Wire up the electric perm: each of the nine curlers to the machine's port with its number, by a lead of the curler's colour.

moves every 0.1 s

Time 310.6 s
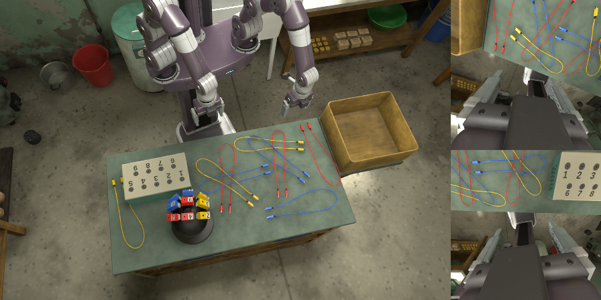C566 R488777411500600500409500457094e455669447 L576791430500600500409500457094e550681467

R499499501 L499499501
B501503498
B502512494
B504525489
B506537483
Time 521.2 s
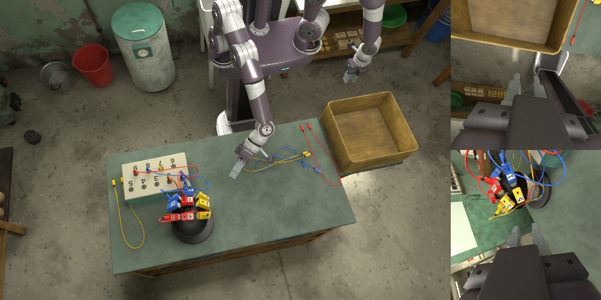C566 R515803361452560436523579557026e520721444 L646803478498600500402498480026e618683493

R558521530486502478500e521497513
R556521529487501478518
R556522528489501477500
R557524528491501475500
R558525528493501474500
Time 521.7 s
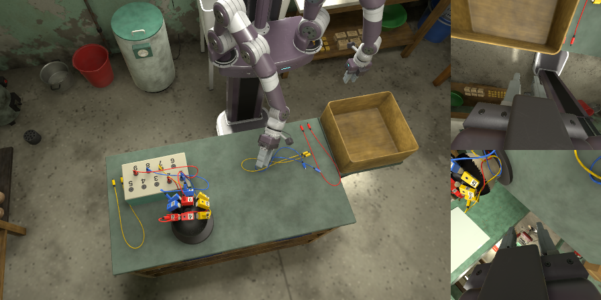C566 R546814377476561424558572539044e529725453 L646803478498600500402498480026e618684493

R558527528496501473500
R558528527498501473500
R557529527500501473500
R556530526502502473500
R556533525505502473500
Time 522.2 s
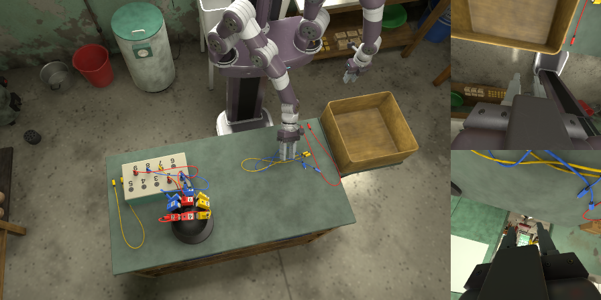C566 R576830391503565424586537535044e539736459 L646803478498600500402498480026e618684493

R555535523507502473500
R549536519508503475500
R541538514510503479500e524522492 Le499500500
R530535509508501485500e522520489 Le499501500
R518530503e512525495 Le501501500
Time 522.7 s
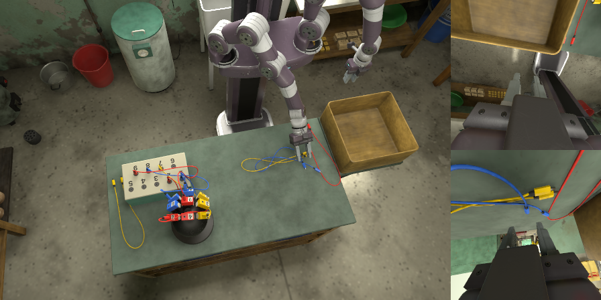C566 R597848398522570432595501533044e549751458 L646803478498600500402498480026e617684493

R508520500
R503508500
R500502501500500499500
hold
hold
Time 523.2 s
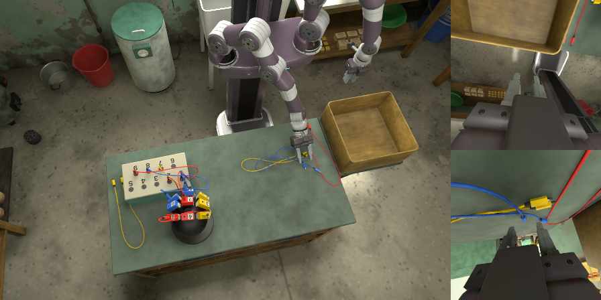C566 R599853398524570433594499533044e550757458 L646803478498600500402498480026e618684493

R499500499500500500480
R500501497
R501501496
R501501496
R500501496500501500500
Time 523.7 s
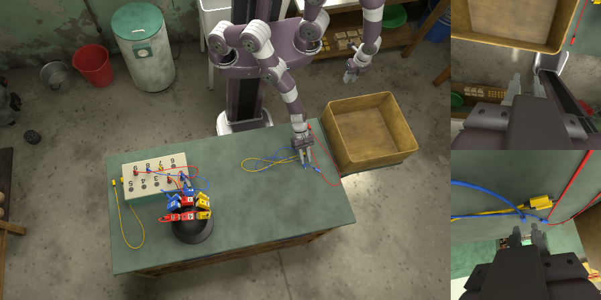C566 R600854397524570433595499533024e550758457 L646803478498600500402498480026e618684493

R500502495
R500502495
R500501495
R500501496501500500500
R501501496
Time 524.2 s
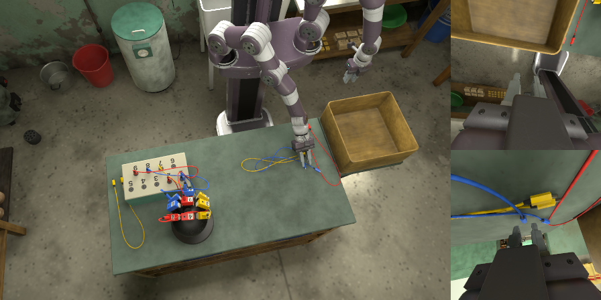C566 R601856394523571433595499532024e551759455 L646803478498600500402498480026e618684493

R501502496500501501500
R501502496
R500502496
R500502497
R500502499
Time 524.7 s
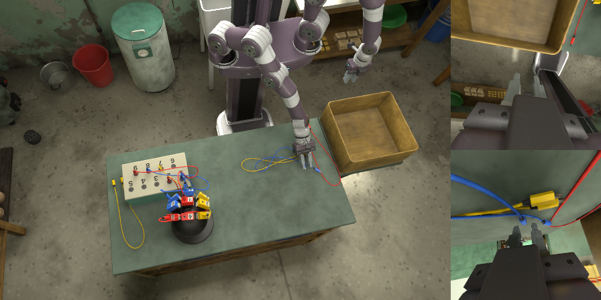C566 R602858391522571433595500531024e553761453 L646803478498600500402498480026e618684493

R499503501
R499503501
R499504501
R499504500
R499503500
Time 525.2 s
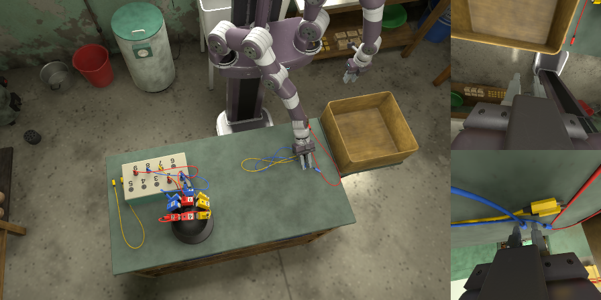C566 R602860391522571433595500531024e553764453 L646803478498600500402498480026e618684493

R499504501
R499504501
R499499501
hold
R499499500
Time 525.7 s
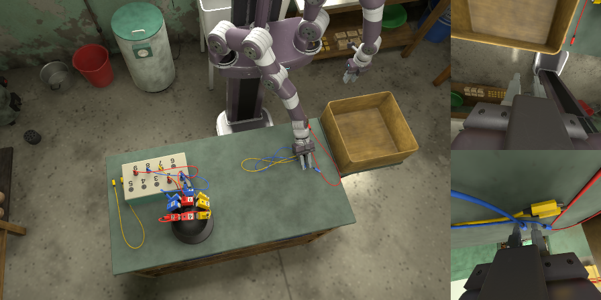C566 R602860392522571433595500531024e553764453 L646803478498600500402498480026e618684493

hold
hold
hold
R498499504
R497498506
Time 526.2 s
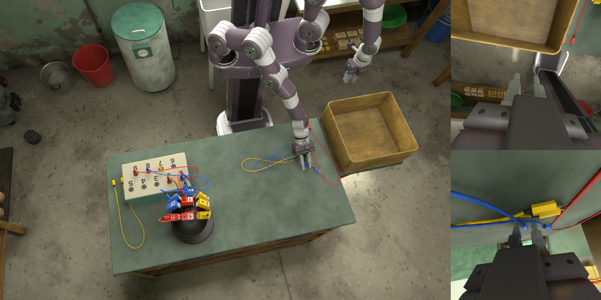C566 R602860392522571433595500531024e553764454 L646803478498600500402498480026e618684493

R497498508
R497498508
R498499506
R498500504500500500476
hold
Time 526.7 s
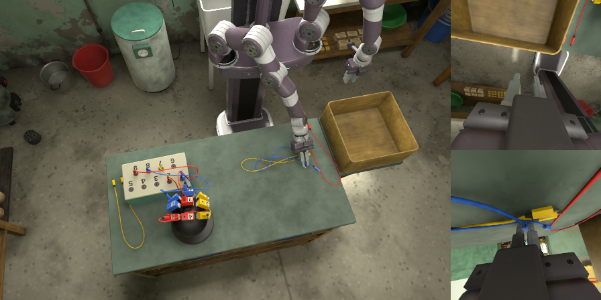C566 R600860395522571433595500531011e552763455 L646803478498600500402498480026e618684493

hold
hold
hold
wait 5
R497490501
R496481501
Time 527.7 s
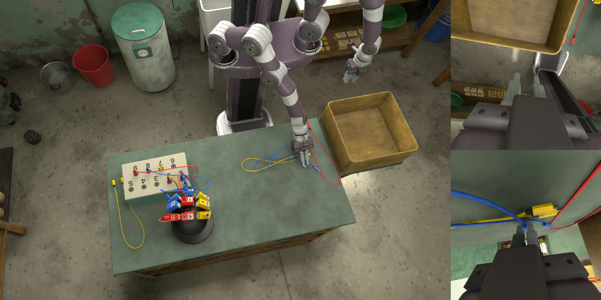C566 R600857395522571433595500531010e552762456 L646803478498600500402498480026e618684493

R491479497
R486483493
R487497492
R491510493
R496510497
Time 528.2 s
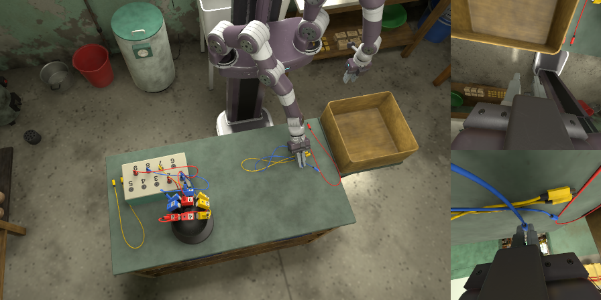C566 R595855392522571433595500531010e548757454 L646803478498600500402498480026e618684493

hold
R499499501
hold
hold
R499501500
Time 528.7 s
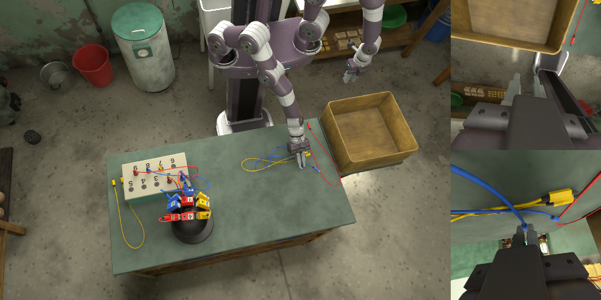C566 R595856392522571433595500531010e548758454 L646803478498600500402498480026e618684493

R499503500
R499504500
R499505501
R499504501
R499504501
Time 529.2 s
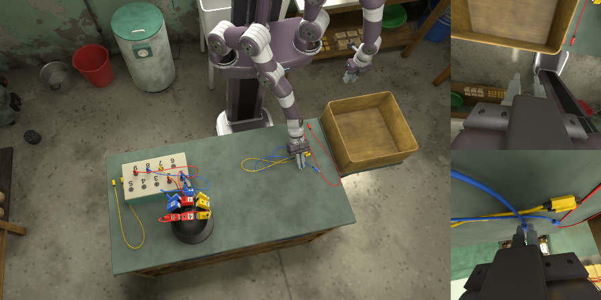C566 R595858392522571433595500531010e548761454 L646803478498600500402498480026e618684493

R499504501
R500504500
R499504500
R499504501
R499499501
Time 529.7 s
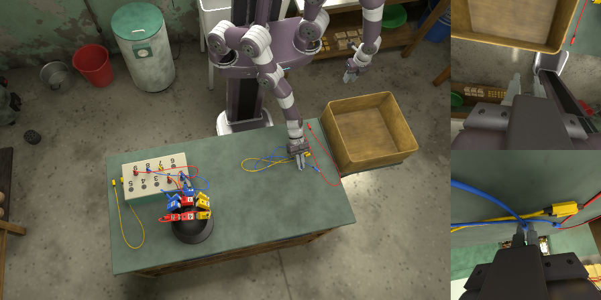C566 R595860392522570432595500531010e549763454 L646803478498600500402498480026e618684493

hold
hold
R499499500
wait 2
R499499500499500500516
hold
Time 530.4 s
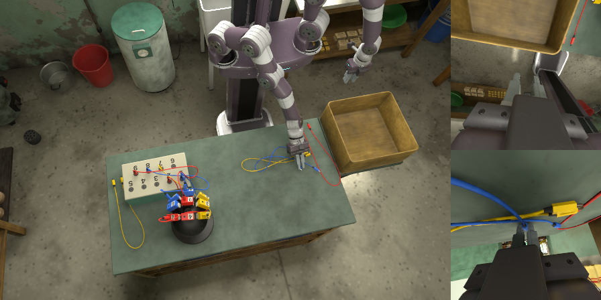C566 R595860392522571433595500531018e549763454 L646803478498600500402498480026e618684493

R499499501
hold
R499496501
R499491501
R499486501500500500518
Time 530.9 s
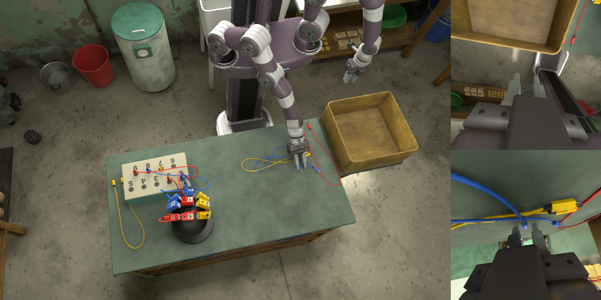C566 R595858392522570432595500531026e548761454 L646803478498600500402498480026e618684493

R499484501
R498486501
R499492500
hold
R499499500
